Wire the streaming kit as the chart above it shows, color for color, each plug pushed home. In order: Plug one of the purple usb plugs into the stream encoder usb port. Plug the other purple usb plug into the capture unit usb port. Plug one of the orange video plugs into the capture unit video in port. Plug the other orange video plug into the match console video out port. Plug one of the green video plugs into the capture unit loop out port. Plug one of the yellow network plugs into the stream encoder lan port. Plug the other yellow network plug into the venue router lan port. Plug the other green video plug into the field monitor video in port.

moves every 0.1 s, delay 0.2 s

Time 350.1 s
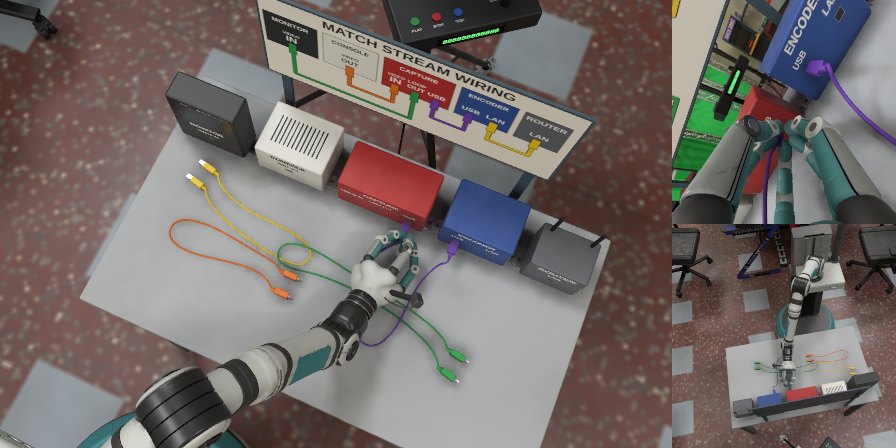C572 R530837351554525580455589503013t500485647i514496647m508512647r492513646l486494647e447739265

Rr497493499
R501500501499500501500
R501501502499499502500
R502501502499499503500l502508498
R502501502500500503500r496493498
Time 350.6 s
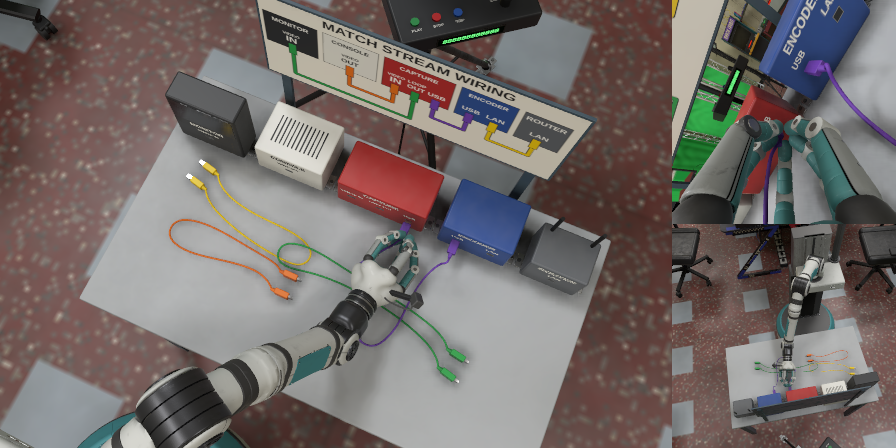C572 R530837351554526580454589502013t500485647i514496647m508512647r492513647l486494647e447739265

R501500503
R500500503500500501500l502509498
hold
Rr495492499l502510498
Rl502511497
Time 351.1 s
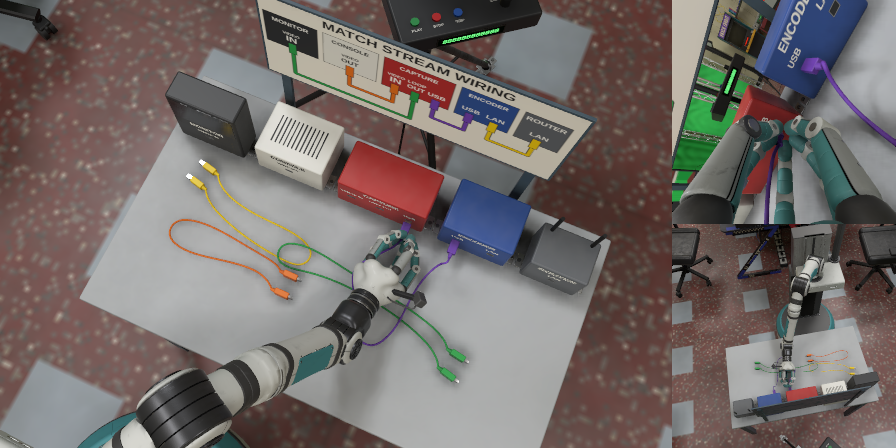C572 R531838351552528580451587502014t500485647i514496647m508512647r493513646l486493647e447740265

Rt500501500i499500500m499499500r495494499l502509498
R500499502501500500500t500502499i498501499m498497498r500495498l503505498
Rt500506497i491503495m494492495r504491495l509505495
R499499503502499500500t500511494i485505491m491487491r508486491l515507491
R498499503503499500500t500514492i481506487m488484487r510481487l520510486
R498500502503499500500t500511493i484505489m489486489r509483488l518510488
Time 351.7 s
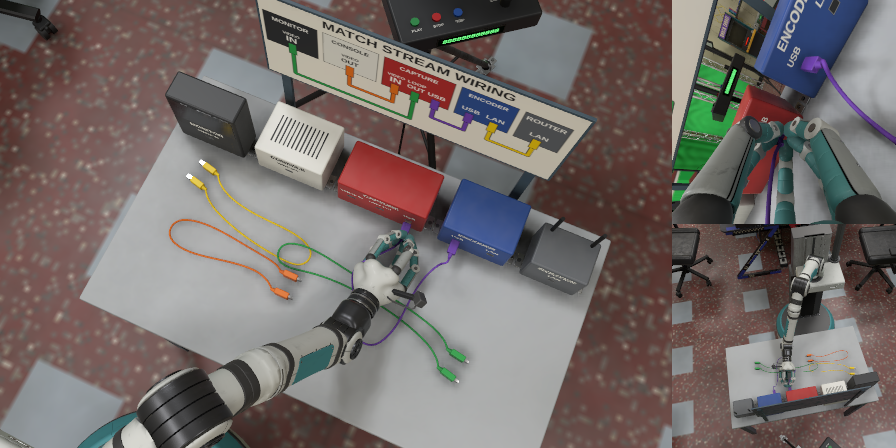C572 R530838352552527581450587503007t500489645i510497645m506508645r495512645l488493646e447740265

R499500502503499500500t500513491i482507486m488484486r510480485l521511485
R499500501i482507487
R499500501502499500500t500513492l520511485
hold
hold
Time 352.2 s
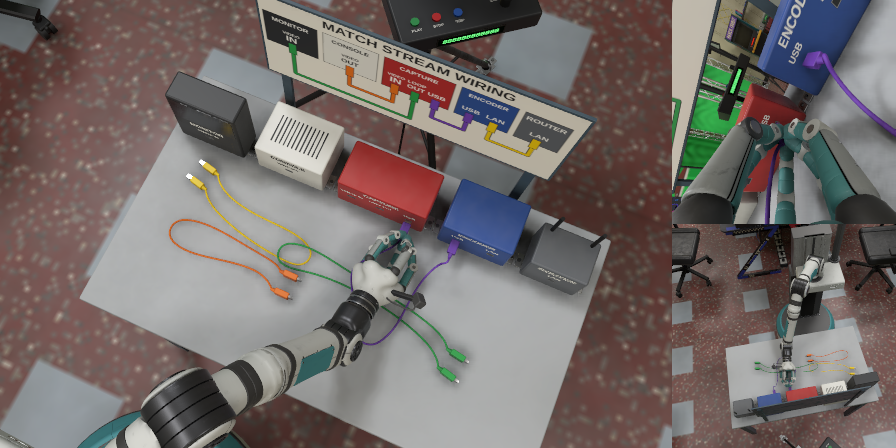C572 R530838352551523583450587506004t500490644i508497644m505506644r496512645l490493645e448742265

R500499501
hold
Rt500496502i502500503m501501503r495500502l497503501
Ri500501503m500500503
Rm502503502
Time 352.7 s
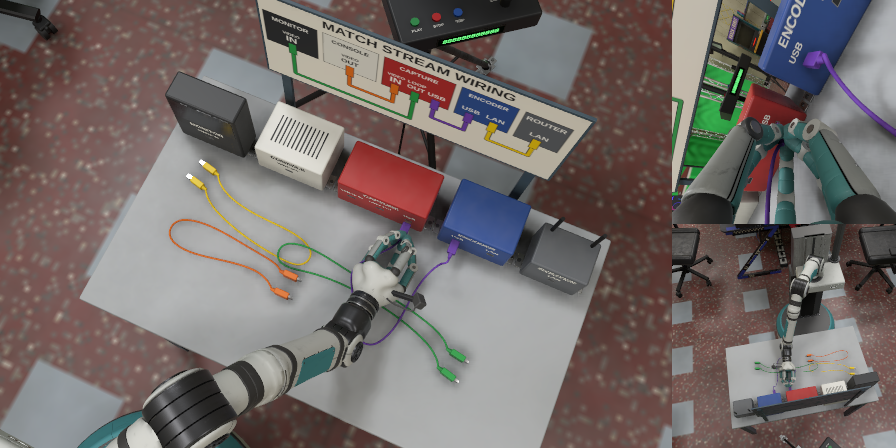C572 R530838352551523583450586507006t500489645i509496645m505507645r495512645l489493645e448742265

Ri495502500
Ri493503501
Ri492503501r499497499
Ri491503499
Ri492503497
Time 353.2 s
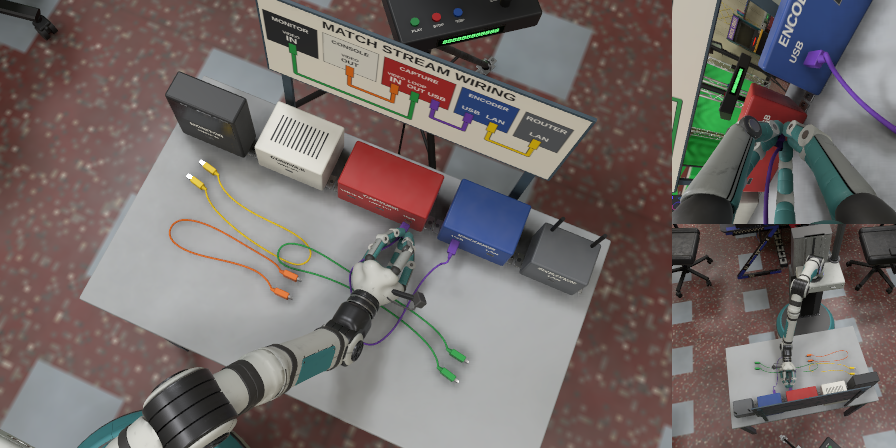C572 R530838353550523583450586506014t500485647i507497650m507511647r492515648l486493647e448742265

Rt500506497i488504493m495492495r505490495l508505496
Rt500504498i494503496m497495497r502492497l505504497
Rm497495497
Ri496502497r502493497
Ri496502497
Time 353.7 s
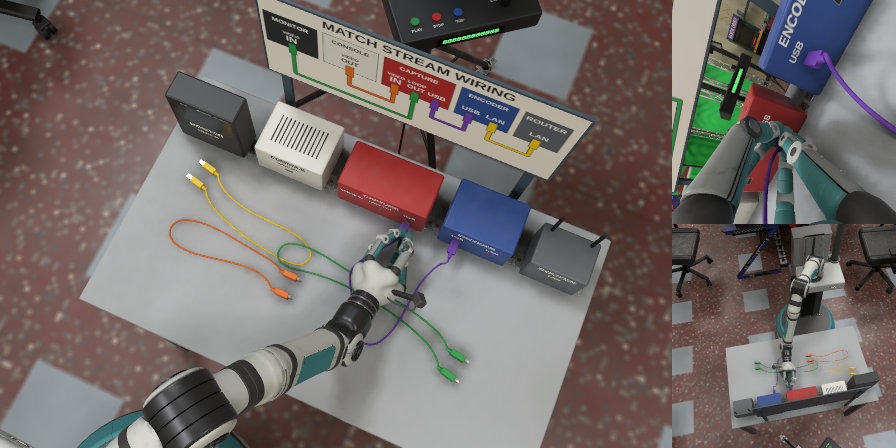C572 R530838353550523583450587506012t500487646i503499649m506511646r492515648l486493647e448742265

Rt500502499m499495498
hold
Ri495502497
hold
hold
hold
Rt500502499
hold
Ri494502497m499495498
Rm500495497
hold
Rt500501499
hold
hold
Ri494502497
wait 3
Rm500496498
Ri493502497
hold
hold
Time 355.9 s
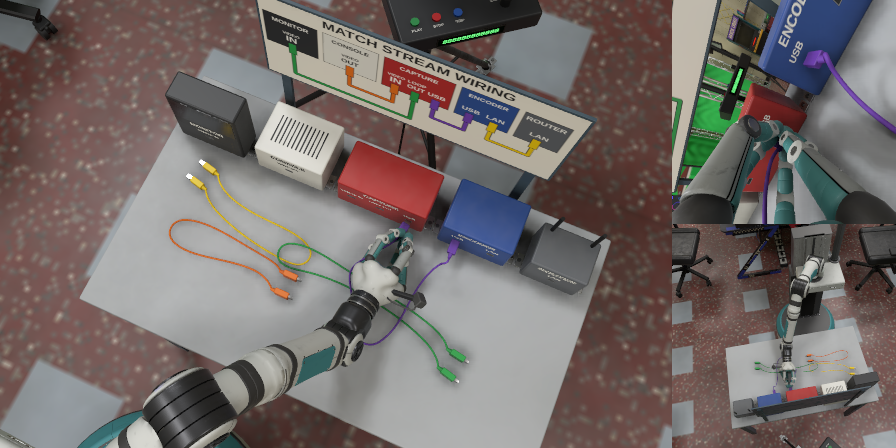C572 R530838353550523583450587506013t500486646i503498649m507510646r492514648l486493647e448742265

hold
Rm499496498
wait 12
Rm500496498
Ri492502496
hold
hold
hold
hold
hold
